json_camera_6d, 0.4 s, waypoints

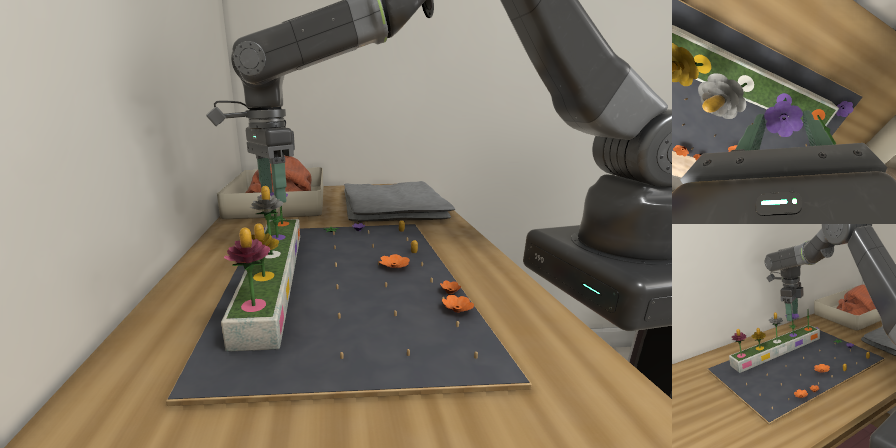R -119 -58 682, 3 95 32, -53 -26 81, 55. Camera 309, -3 -95 -33
{"arm": {"position": [-0.119, -0.058, 0.682], "rotation": [-0.850, 0.196, -0.489, -0.526, -0.260, 0.810], "gripper": 0.055}}

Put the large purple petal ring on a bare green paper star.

{"arm": {"position": [-0.119, -0.052, 0.685], "rotation": [-0.850, 0.197, -0.489, -0.526, -0.259, 0.810], "gripper": 0.054}}
